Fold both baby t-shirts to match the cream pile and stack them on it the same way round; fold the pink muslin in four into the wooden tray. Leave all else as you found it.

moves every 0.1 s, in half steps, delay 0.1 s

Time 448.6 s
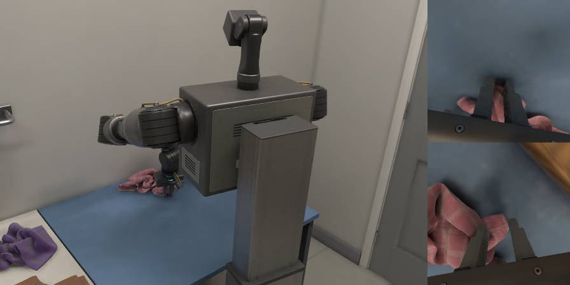C524 R462730648500600495600501505031e512629630 L457734627491596526406500467014e415640580

R501512498 L500500500500500500493
R501512498
R500510500 L500500500500500500495
R500508500
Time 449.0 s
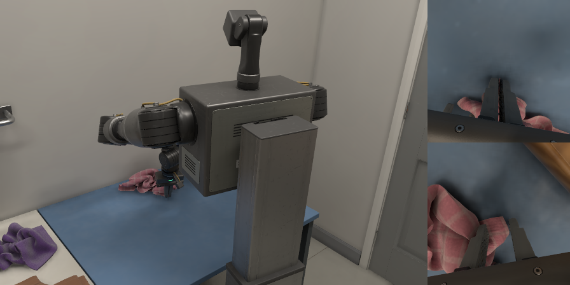C524 R462733648500600495600501505031e511632628 L457734627491596526406500467002e415640580

hold
hold
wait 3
R500502500
R500504500
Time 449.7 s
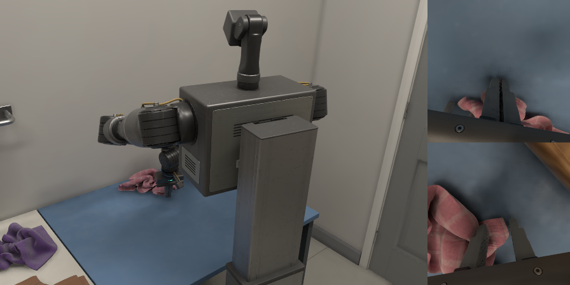C524 R462733648500600495600501505031e511632628 L457734627491596526406500467002e415640580

R501506498
R501506498
R500508500
R500506500
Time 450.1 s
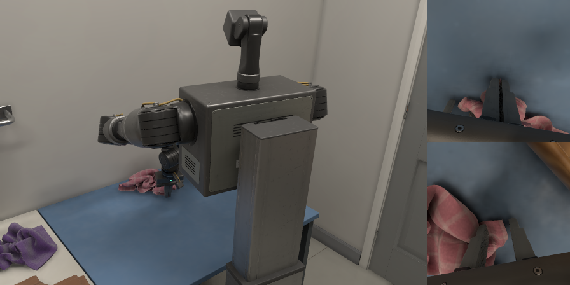C524 R462734648500600495600501505031e511633627 L457734627491596526406500467002e415640580

R501506498
R501506498
R501508498
R499508497500500500495
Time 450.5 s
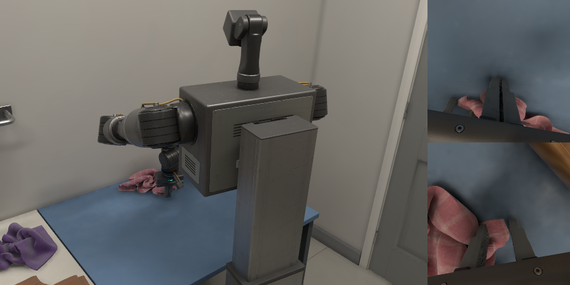C524 R462735648499600495600501505030e511634627 L457733627491596526406500467002e415640580

R498508499 L500500500
R496506498498500499491
R496506498
R496506498498500499494
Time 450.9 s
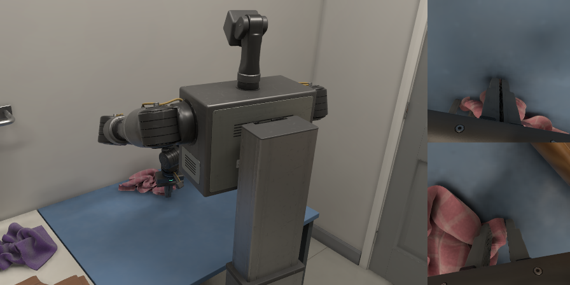C524 R461735648499600495600501505021e510634625 L457733627491596526406500467002e415640580

R496506498
R496506498501500498496
R496506498
R496506498500500500497
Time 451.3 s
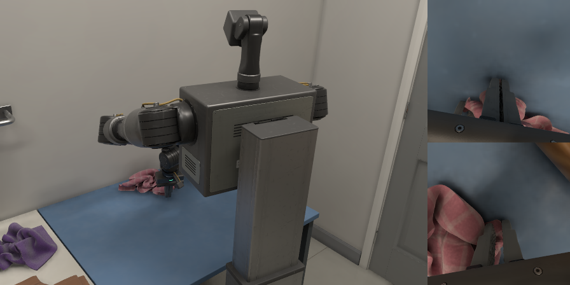C524 R460735648499600496600501505012e508635623 L457733627491596526406500467002e415640580

R496506498
R496506498e490516477
hold
R497506496498500499495
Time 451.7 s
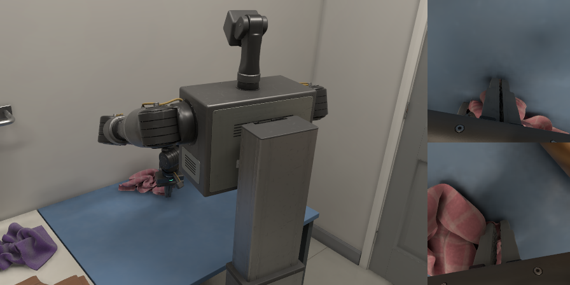C524 R460735648499600496600501504008e507637620 L457733627491596526406500467002e415640580

hold
R499506497
hold
hold
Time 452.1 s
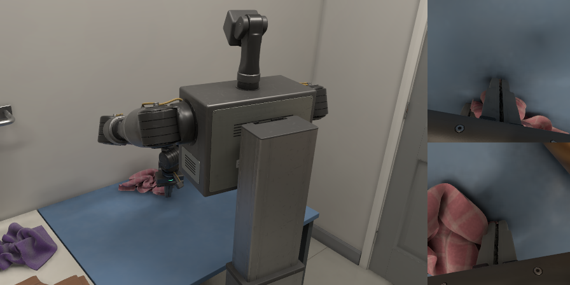C524 R459735648499600495600501504002e506637618 L457733627491596526406500467002e415640580

hold
R505500498500502500500 L499490497500504500500
R508484497502504501500 L498478490498506499500
R509468500504508502500 L497468487498510499500
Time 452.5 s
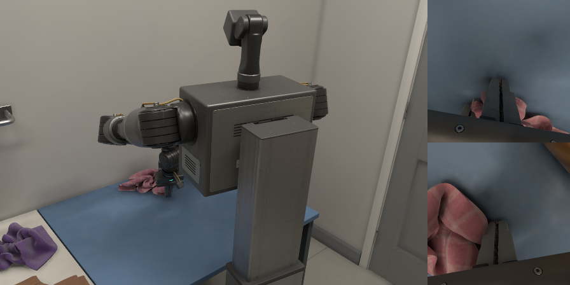C524 R460735647499600495600501504002e508636622 L457732627491596526405500468002e414639580

R509454500504510505500 L498462483496512500500
R515452497502514505500 L493458474496518503500
R519448494502520505500 L489454465496522503500
R522446491503526508500 L482450457495530504500
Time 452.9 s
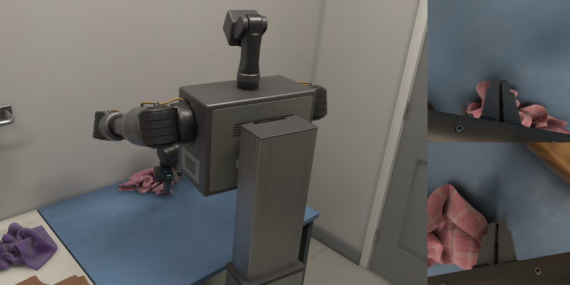C524 R462726647496600498600504495002e519628637 L456725622493597525402499478002e409634578

R526442489503532508500 L478448451495536504500e456452482
R530444486500534509500 L476448447497538505500
R529448483500532509500 L476452447496538507500
R527452482501530507500 L475454449496536507500
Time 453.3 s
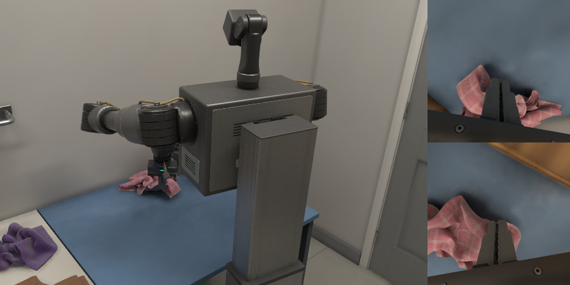C524 R467715645490600501596510474002e532623647 L451714613496597525400495502002e400625574

R525456482500528504500 L477458452495534506500e468448483
R526458480500526504500e532480521 L476460454495534506500e475438487
R527460478499526506500e530470520 L477460452496534507500e472444484
R526462480499526506500e525462517 L479462453497532505500e471460474
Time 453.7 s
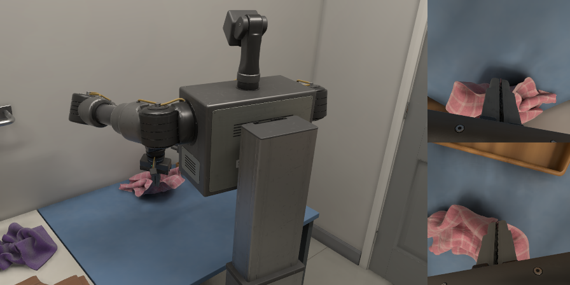C524 R472706641486599505589514456002e539619652 L446706603497597523404491526002e394614570

R526468480498524504500e519462515 L482466457495528504500e475470474
R520472483498520504500e515466510 L482472466496524503500e477472475
R515480488498514504500e510472507 L486478475498518504500e482482482
R508488493 L493488487499510502500e491486491
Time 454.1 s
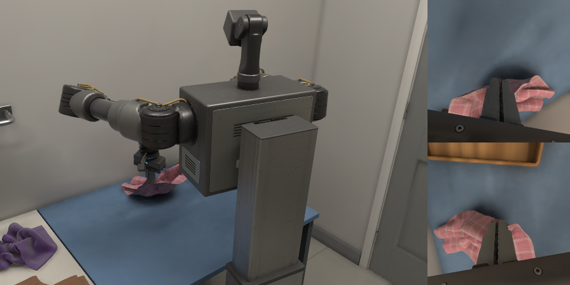C524 R477699638484598506580517443002e542612654 L443699595499598521411489544002e389608565

L498496495e497498496
Le498498499
hold
hold
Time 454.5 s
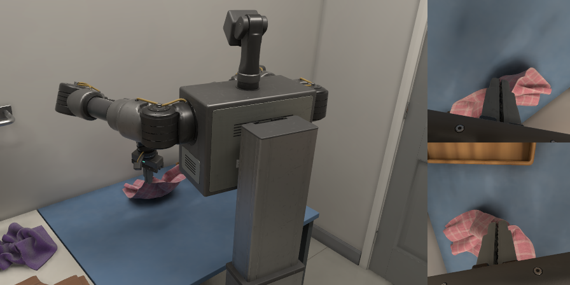C524 R478699637483598506579517441002e542612655 L442698594499598521412489546002e389608565

hold
hold
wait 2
B500500501
B499500510
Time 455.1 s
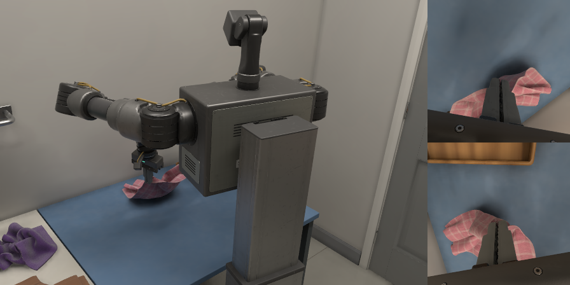C524 R478699637483598506579517442002e542612655 L442698594499598521412489546002e389608565

B496500527
B494500546
R497498494 B492500559
L497500494 B492500563
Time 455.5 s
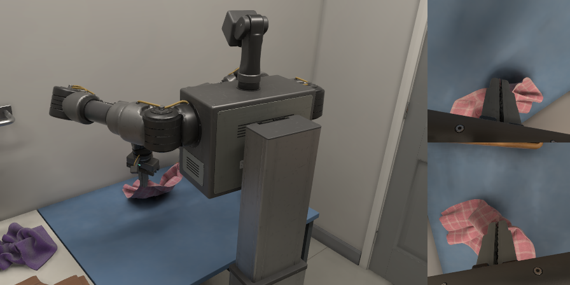C524 R466699629482598504585517451002e529612654 L436698582496598520407489536002e386608547

L497500496 B492500560
B493500549
B495500533
L504498505
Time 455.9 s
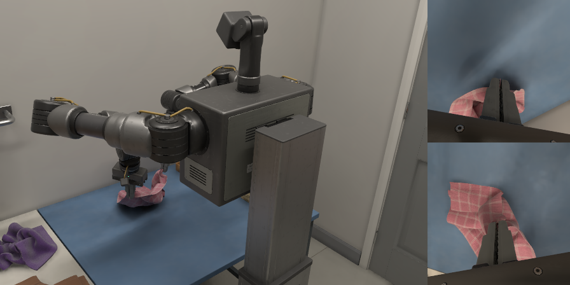C524 R452698615482598502592517464002e511612649 L429698564493598520403489522002e385608523

R503500506 L504500505
R502502505 L502500505
hold
hold
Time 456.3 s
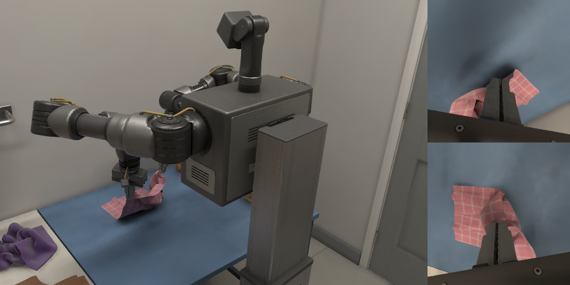C524 R453699616482598501592517464002e511612650 L429698565493598520403489522002e385608523

hold
hold
hold
hold
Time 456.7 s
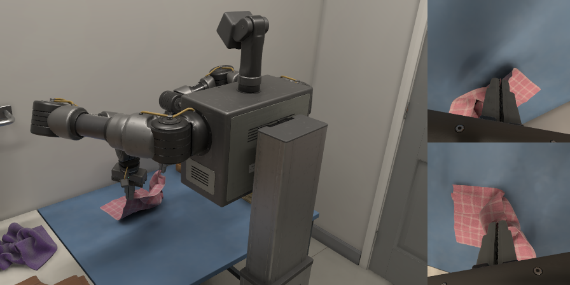C524 R453699616482598502592517464002e511612650 L429698565493598520403489522002e385608523

hold
hold
R503480511500506500500 L489482508498510504500
R504462522501514503500 L476464517498520508500e501452503
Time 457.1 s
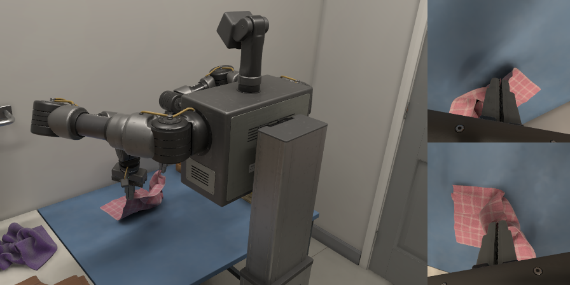C524 R453698616482598502591517463002e511611650 L429697565493598520404488525002e385607523

R508444533500520504500e519444516 L464446526497528510500e501426498
R509438539500522504500e521434515 L460438529496532512500e501426494
R510430541501524503500e526436516 L455432531495534513500e504434493
R508428540501524503500e525434513 L454430533495534513500e502442488
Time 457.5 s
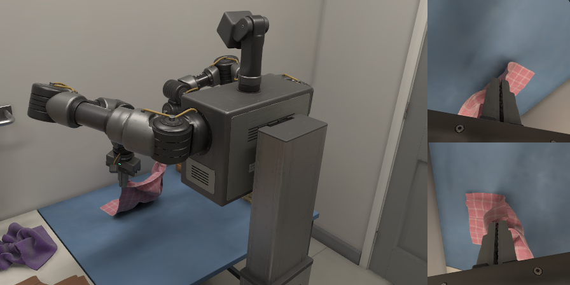C524 R454686624480598505584520450002e516600653 L421685571490598519412482545002e386593522

R506426541502522505500e527428509 L453430534496530512500e503444486
R507428539502520505500e528434508 L457430536499526511500e505448487
R509432539503518504500e528446508 L461432536500522509500e506450488
R510434537503516504500e526444502 L465434534501518507500
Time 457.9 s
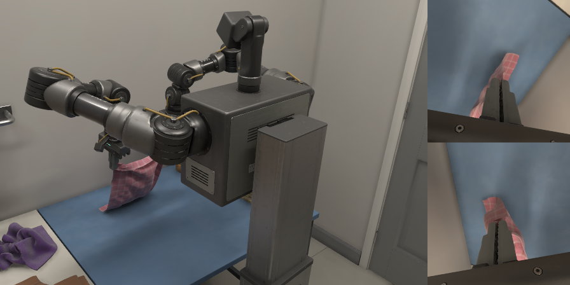C524 R456671632478597509575523438002e521587655 L412671578487597520424477561002e387583520

R508434536503514504500e526436498 L464434535502514505500
R507434535505514503500e523438494 L464434535503512506500e513452493
R507438530505512503500e521442490 L467438533503510506500e516446495
R505438530507512504500e521438486 L469438534503510506500e516450495
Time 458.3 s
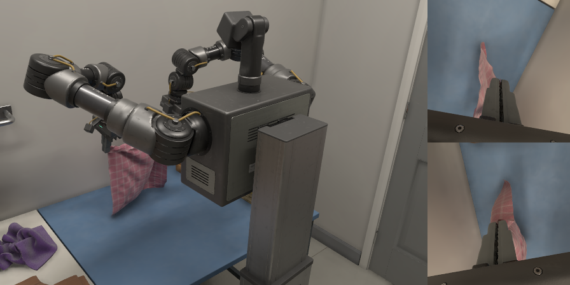C524 R457658639477596514569527432002e526575654 L405658585485596523430473567002e389573518

R504438531507510504500e521442486 L470440532504508505500e514462494
R502440530507510504500e517456489 L470440532506508505500
R499444529507508504500e517466493 L470444532506508505500
R495446527506508505500e515468492 L470444532507506508500
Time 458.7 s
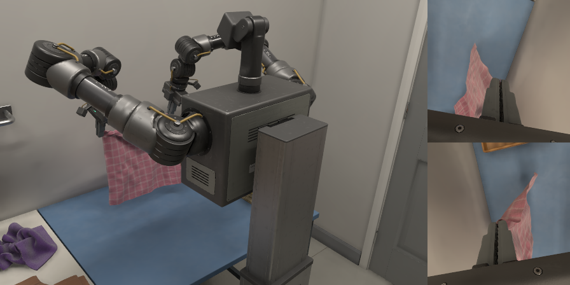C524 R458646645475595520563532429002e530565652 L399646591483595527436469570002e391566517

R492448528508506506500e515460485 L471448530507506508500
R492448528508506506500e515454481 L473448531508506506500
R493456521506504505500e511464483 L478456525506504505500
R496466516504504505500e509478491 L482466518506502505500
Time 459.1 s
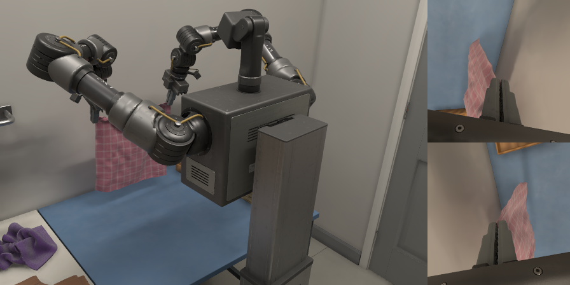C524 R456636650472593526559538429002e532557649 L394636597480593532440463570002e393562517

R497482510e505490496 L490482511
L495494504
hold
hold
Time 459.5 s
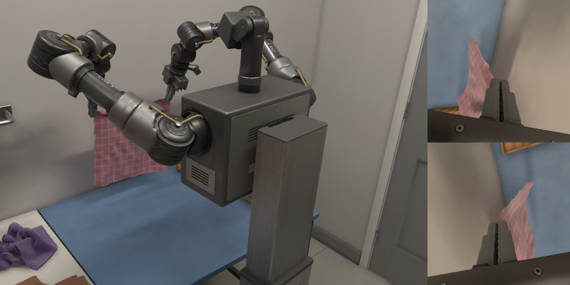C524 R456634651471592527558539428002e533556648 L392634599479592534440461570002e394561517

hold
R502498501
hold
hold
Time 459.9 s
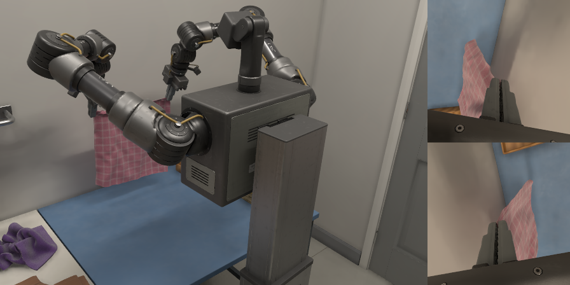C524 R456634651471592527558539428002e533556648 L392634599479592534440461570002e394561517

hold
hold
hold
hold
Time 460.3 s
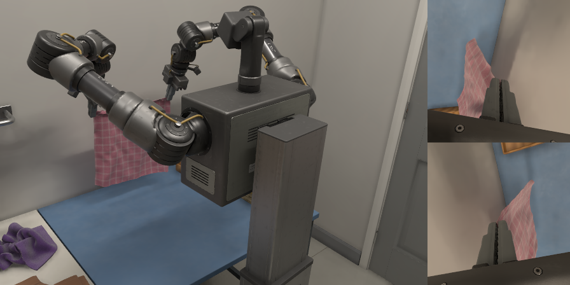C524 R456634651471592527558539428002e533556648 L392634599479592534440461570002e394561517

hold
hold
hold
hold
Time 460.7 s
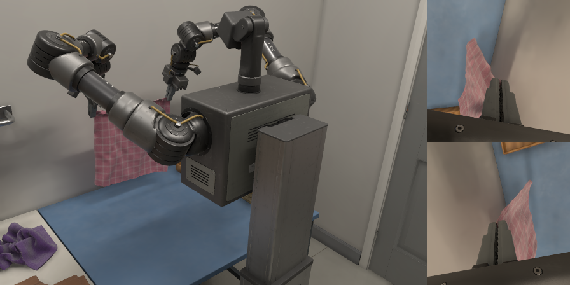C524 R456634651471592527558539428002e533556648 L392634599479592534440461570002e394561517

hold
hold
hold
hold
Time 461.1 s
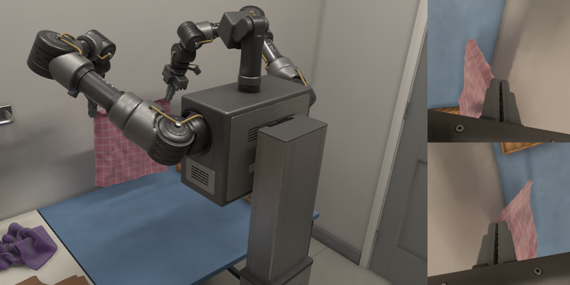C524 R456634651471592527558539428002e533556648 L392634599479592534440461570002e394561517

hold
hold
hold
R498510504 L496510503
R494522508 L494522508
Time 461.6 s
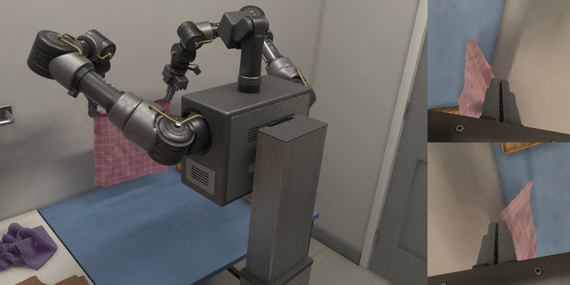C524 R456634651471592527558539428002e533556648 L392634599479592534440461570002e394561517

R489534512 L489534512498502499500
R488540514 L488538514
R490542511499500497500 L490540511498500499500
R495538506 L495540506496500498500
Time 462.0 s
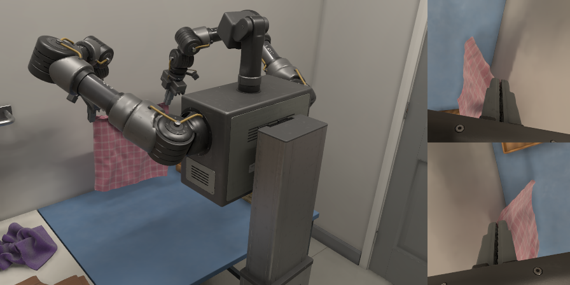C524 R454642654472592527558538428002e530561650 L390642602480592533441462571002e393566520

R504536497496500498500 L502536496496500498500
R511534488495500497500 L511536488495500497500
R520534479492500494500 L519534476493500496500
R526534471491500491500 L525534470490500493500
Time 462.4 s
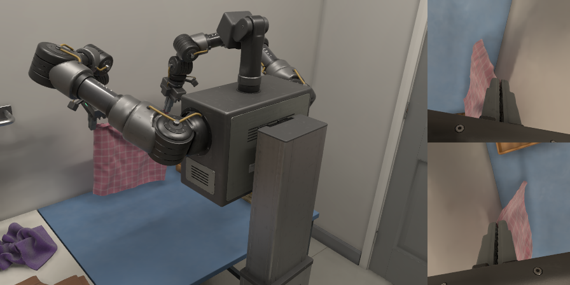C524 R455649652474594523559534427002e529566651 L392649600482594529440466572002e391570521

R530536464491500491500e500510504 L528534463490500493500
R533534458490500493500e502508505 L533536458490500493500
R539534455490500493500 L538536452488500492500
R544536450489500490500 L542534450489502490500
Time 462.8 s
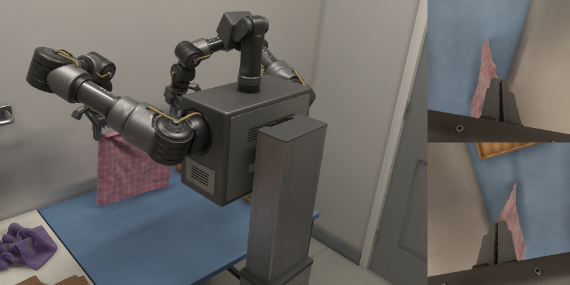C524 R461656644479596517561527425002e529568653 L398656592487596523438474574002e390573520

R547540448489500490500 L544538446488502492500e492510489
R545542447489500490500 L544540446488500492500
R543546448488500492500 L543546448488500492500
R542552450488500492500 L543552448489500490500
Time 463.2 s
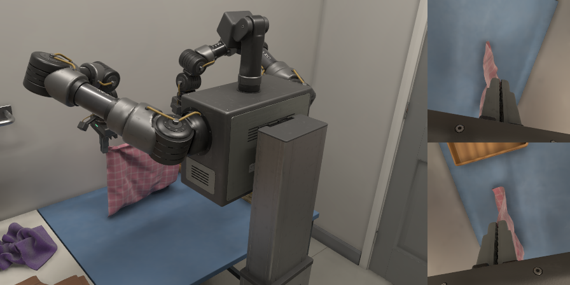C524 R470665634485598510562517424002e529572655 L407664581493598516437483576002e388576518

R542558450489500490500 L541560447488500489500
R544564450489500490500e487538507 L541564447487500491500
R542564450489500490500e486540506 L539564450488500492500
R541564451488500492500e489546508 L539564450490502493500
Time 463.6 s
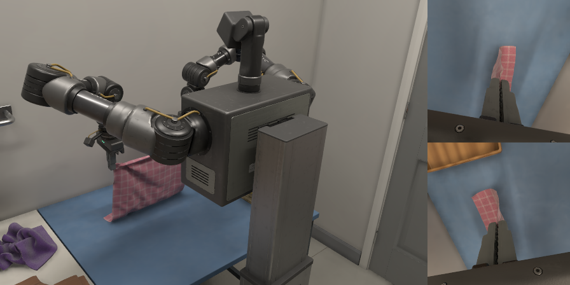C524 R479677623491600503563508423002e527580656 L415677571499600509436493577002e386584518

R541564451488498492500e485550503 L540562449490502493500
R544564450491498491500 L543564448490500493500
R544564449491500491500 L543564448490500493500
R544566449490500493500 L543566448488500492500e497548510
